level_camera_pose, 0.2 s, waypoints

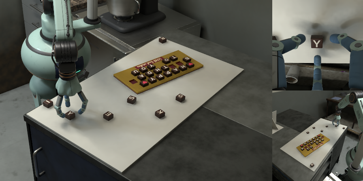R -217 994 1317, 0 100 2, 37 1 -93, 57, tips 0 -36 147, 32 18 147, -32 18 147. Base. Camera 1962, 2 56 83, 100 -3 0
R446748579500600502537501407057t500500500i500500500m500500500 B500500500

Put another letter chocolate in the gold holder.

R446749579500600501537501407057m501500500
